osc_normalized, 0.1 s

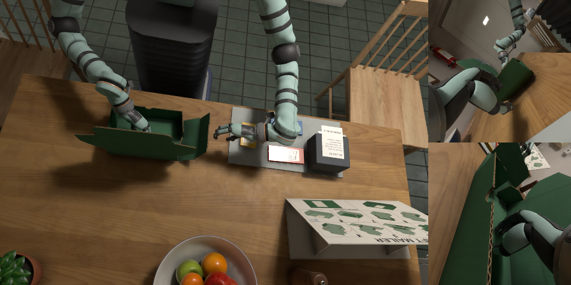R 493 -41 17, 23 -5 -97, 48 87 7, 30, tips 12 18 104, 18 61 105, 4 61 105. L 486 234 86, 10 -52 -85, -3 85 -52, 37, tips 13 -15 105, 17 -64 105, 3 -64 106. Base. Camera 849 133 977, -35 8 -93, -11 99 12

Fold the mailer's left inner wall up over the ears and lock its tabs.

[0.000, 0.000, 0.000, 0.000, 0.000, 0.000, 0.22, 0.000, 0.000, 0.000, 0.000, 0.000, 0.000, 0.000, 0.000, 0.000, 0.011, -0.102, -0.001, -0.005, -0.034, 0.019, 0.07, 0.000, 0.000, 0.000, 0.000, 0.000, 0.000, 0.000, 0.000, 0.000, 0.000, 0.000, 0.000]
